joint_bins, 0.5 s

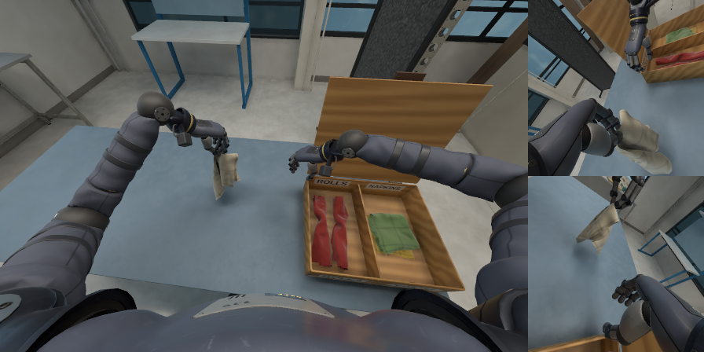R joints 72 53 -89 110 71 -45 7, 505 -136 200, 0 0 -100, 61 79 0, 45, tips 15 17 124, 21 77 125, 4 77 125, -12 77 122, -27 79 110. L joints 43 37 -31 108 66 -85 -11, 526 149 285, 0 0 -100, -57 82 0, 0, tips 16 -45 122, 21 -57 125, 4 -54 124, -12 -51 122, -28 -53 109. Torso joints 835. Base. Head 0 54. Camera 123 0 716, 58 0 -81, 0 -100 0

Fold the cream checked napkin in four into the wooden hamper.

125 119 126 118 136 133 108 114 128 128 128 128 128 128 128 127 128 128 128 128 128 128 128 149 108 115 85 160 118 56 1 128 128 128 128 128 128 128 128 128 128 128 128 128 128 128 128 128 128 128 128 128
